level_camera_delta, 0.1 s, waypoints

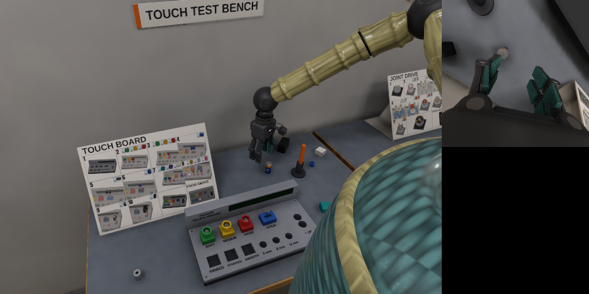R 148 684 850, 1 100 -1, -70 0 -72, 63. Base. Camera 799, -1 61 79, 100 1 0

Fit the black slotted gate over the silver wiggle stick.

R500527569500486500501 B500500500
